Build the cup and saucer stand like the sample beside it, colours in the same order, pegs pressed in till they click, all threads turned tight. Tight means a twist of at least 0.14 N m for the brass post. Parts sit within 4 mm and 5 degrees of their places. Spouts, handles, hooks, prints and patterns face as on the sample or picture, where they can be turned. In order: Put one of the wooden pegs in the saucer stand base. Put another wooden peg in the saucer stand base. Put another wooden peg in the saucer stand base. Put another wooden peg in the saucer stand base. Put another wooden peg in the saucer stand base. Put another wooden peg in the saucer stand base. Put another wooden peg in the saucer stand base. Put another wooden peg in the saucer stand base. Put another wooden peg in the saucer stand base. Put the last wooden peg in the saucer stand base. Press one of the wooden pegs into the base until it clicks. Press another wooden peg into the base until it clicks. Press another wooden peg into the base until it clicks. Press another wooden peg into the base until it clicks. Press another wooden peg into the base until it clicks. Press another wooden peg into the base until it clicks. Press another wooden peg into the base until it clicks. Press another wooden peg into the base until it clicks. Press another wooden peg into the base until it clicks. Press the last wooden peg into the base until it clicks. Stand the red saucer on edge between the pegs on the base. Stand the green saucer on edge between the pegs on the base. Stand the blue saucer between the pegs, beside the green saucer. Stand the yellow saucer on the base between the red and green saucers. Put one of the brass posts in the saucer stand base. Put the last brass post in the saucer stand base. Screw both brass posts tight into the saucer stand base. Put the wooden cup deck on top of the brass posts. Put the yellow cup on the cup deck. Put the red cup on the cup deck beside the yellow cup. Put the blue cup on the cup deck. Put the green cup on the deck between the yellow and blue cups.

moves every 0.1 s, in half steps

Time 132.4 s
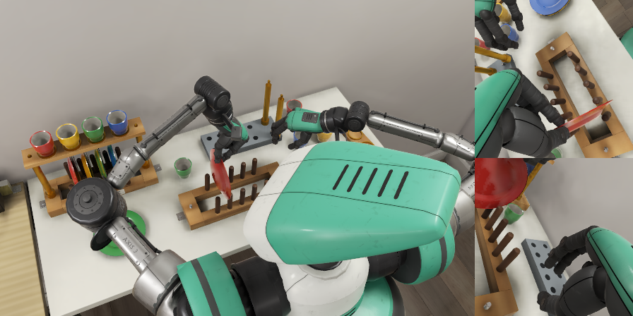C553 R536743444467594510410466527029t515524624i523569626m506569626r490540566l479539559e650705398 L495729420464592482419460457000t516468624i517453624m506456566r490458558l478459553e435694362

L497548498500500500500
L497540498
L498532499e495506494
L498522499e496502495
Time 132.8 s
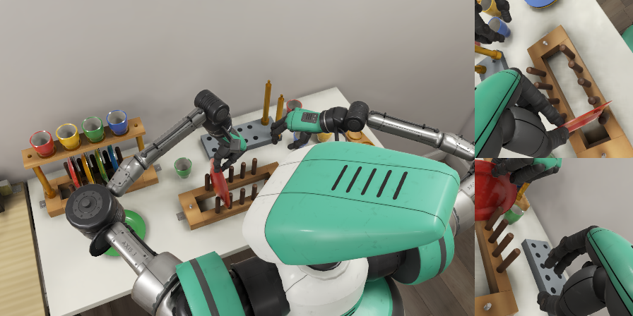C553 R536743444467594510410466527029t515524624i523569626m506569626r490540566l479539559e650705398 L494738420464591482419460457000t516468624i517453624m506456566r490458558l478459553e434698361

L498514499
L501508498
L500506500
hold
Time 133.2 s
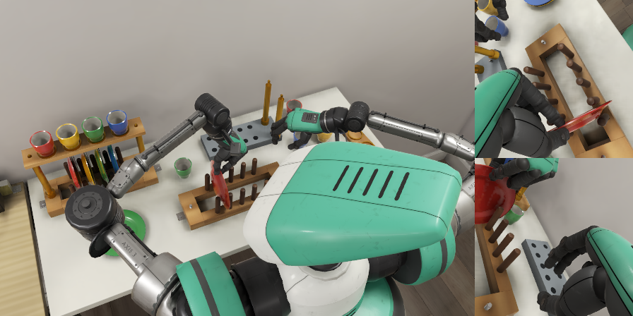C553 R536743444467594510410466527029t515524624i523569626m506569626r490540566l479539559e650704398 L494740419464591482419460457000t516469624i518454624m506456566r490458558l478459553e434699361

hold
Lt499494499i500503499
Lt500498500i500501500
Lt500501500i500499500
Li500498501
